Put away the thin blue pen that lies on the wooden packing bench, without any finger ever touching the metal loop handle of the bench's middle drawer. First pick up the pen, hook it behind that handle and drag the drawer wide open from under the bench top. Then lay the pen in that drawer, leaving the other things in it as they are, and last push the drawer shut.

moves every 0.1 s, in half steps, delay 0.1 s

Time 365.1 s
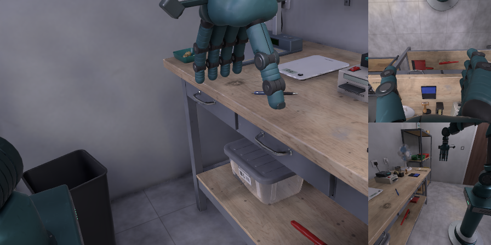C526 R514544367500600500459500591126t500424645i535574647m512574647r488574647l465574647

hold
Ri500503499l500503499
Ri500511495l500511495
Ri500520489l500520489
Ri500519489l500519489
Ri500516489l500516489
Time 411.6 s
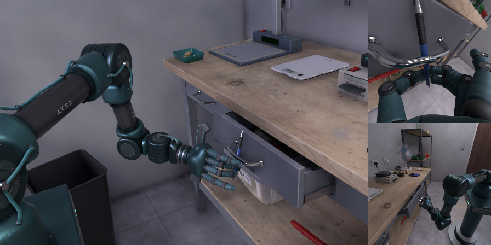C526 R519643454590517460470459414004t500485630i535578645m512506630r488507631l465577645

R455494483499502497500
R451494482499504497500
R449494481
R448494480498506499500t500518486m500490494
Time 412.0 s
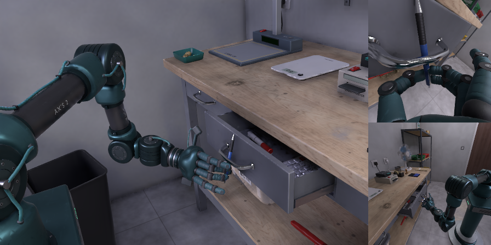C526 R513643451590515458468458415004t500485630i535578645m512506630r488507631l465577645

R448494480498506499500
R446494479499506497500
R446494479499506497500
R448494480499506497500
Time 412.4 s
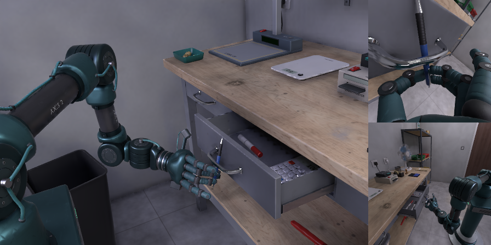C526 R503643447588513455464458417004t500485630i535578645m512506630r488507631l465577645

R448494480499508497500
R448494480497508497500
R446494479497510497500
R446494479497512497500t500519485r500489492
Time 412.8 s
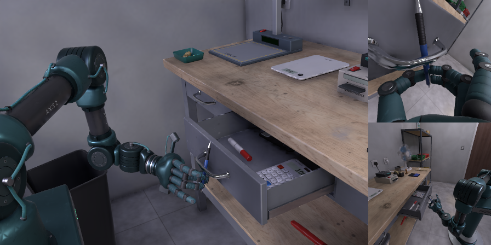C526 R494643443586511450459457420004t500485630i535578645m512506630r488507631l465577645

R446494479497512497500
R448494480497512497500
R448494480497512497500
R448494480497512497500
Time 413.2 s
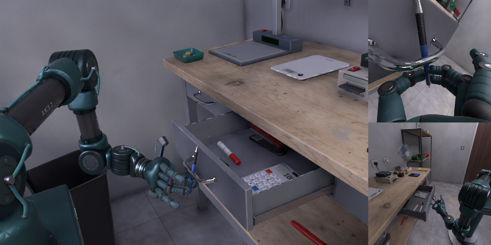C526 R486642439582508444452456424004t500485630i535578645m512506630r488507631l465577645

R448494480495512496500
R448494480495512496500
R448494480497514497500
R448494480497512497500
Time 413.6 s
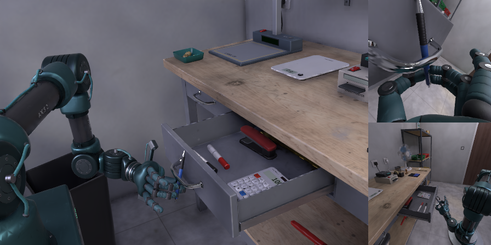C526 R478642435578503437445456429004t500485630i535578645m512506630r488507631l465577645

R449494481497512497500
R453494483497510497500
R459494485497510497500
R462494486497508497500
